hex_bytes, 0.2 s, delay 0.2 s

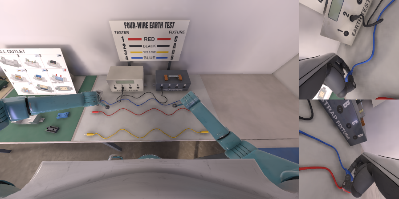R 288 576 337, 38 91 -14, 34 0 94, 1, tips 18 34 106, 18 57 108, 7 44 68. L -352 577 374, -41 91 -1, 1 0 -100, 1, tips 18 -34 106, 19 -57 108, 7 -44 68. Base. Head -1 56. Camera 588, 0 83 56, 100 0 0

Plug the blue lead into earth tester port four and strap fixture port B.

7D88047AC7C87E679CFFF8008008008008008008018017DC7E27FE79B82F800869FFC8008008008008008008007FF7DC800800800800800
